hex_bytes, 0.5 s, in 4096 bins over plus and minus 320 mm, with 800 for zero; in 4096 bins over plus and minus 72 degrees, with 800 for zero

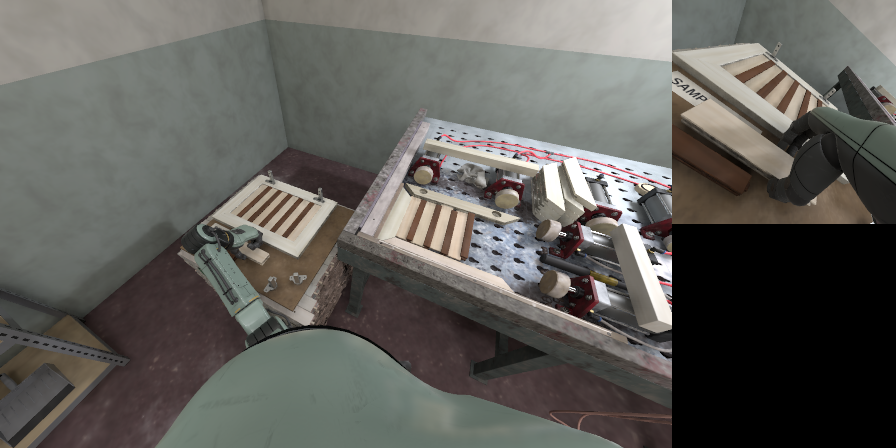R -340 738 486, 0 100 0, 46 0 89, 47, tips 20 23 149, 31 89 150, 8 89 150, -14 49 80. Base. Head -15 50. Camera 1479, 0 77 64, 100 0 0

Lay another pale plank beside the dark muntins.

800800800800800800BD18068477F67FD7EC7FE7FD7E67F58008007E6800800800800800
